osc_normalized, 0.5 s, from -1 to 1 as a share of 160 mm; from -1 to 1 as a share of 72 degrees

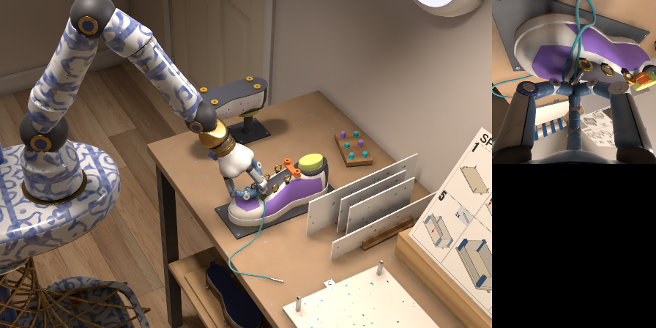R 500 -268 87, 47 -32 -82, 84 -12 53, 0, tips 0 -11 133, 9 5 132, -3 2 133. Base. Camera -128 -1460 1313, 34 69 -65, 90 -43 2

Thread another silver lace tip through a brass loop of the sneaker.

[0.029, 0.045, -0.029, 0.038, 0.022, 0.052, 0.99, 0.000, 0.000, 0.000, 0.000, 0.000, 0.000, 0.000, 0.000, 0.000, 0.000, 0.000, 0.000]
